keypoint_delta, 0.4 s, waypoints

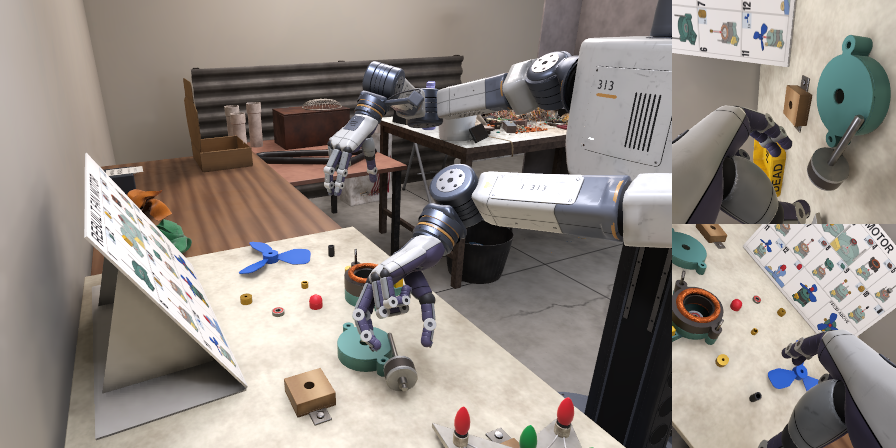R 32 301 955, 0 100 0, -72 -1 -69, 96, tips 16 -11 123, 24 104 125, 6 105 126, -10 40 66, -22 39 60. L 78 387 533, 4 76 -65, 100 0 7, 54, tips 15 -12 124, 24 -81 125, 7 -81 125, -10 -40 66, -21 -39 59. Base. Camera 462, -1 38 92, 100 2 0

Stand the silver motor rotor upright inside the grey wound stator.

R500500500t500500501i500499500m500501500r500500500l500500499 L498549500498500501507500499t501500500i500501500m500500500r500500500l500500500 B500500500
